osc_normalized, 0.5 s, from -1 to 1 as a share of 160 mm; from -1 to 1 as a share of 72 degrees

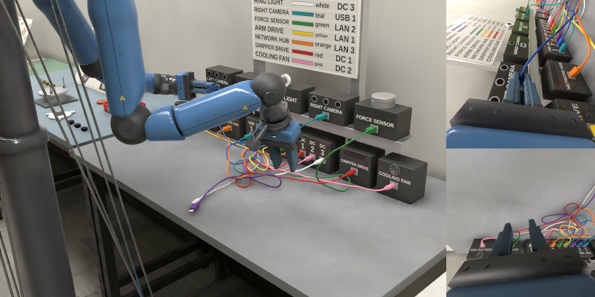R 380 -405 137, 33 10 -94, -29 96 0, 34. L 604 166 180, 42 -91 1, 1 0 -100, 11. Base. Camera -462 -1209 654, 58 72 -38, 76 -64 -5

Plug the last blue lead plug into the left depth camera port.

[0.000, 0.000, 0.000, 0.000, 0.000, 0.000, 0.28, 0.002, 0.004, 0.002, 0.000, 0.000, 0.000, 0.99, 0.000, 0.000, 0.000]
